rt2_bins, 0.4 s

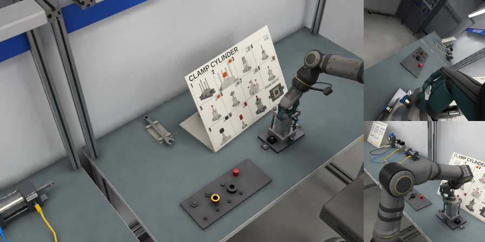R 432 111 138, 0 0 -100, 12 99 0, 3, tips 15 28 91, 16 49 92, 5 38 53. Base. Camera -191 990 1220, 56 -40 -72, -61 -79 -3

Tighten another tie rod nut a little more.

0 128 128 128 129 128 97 253 128 128 128 128 128 128 128 128 128 128 128 128
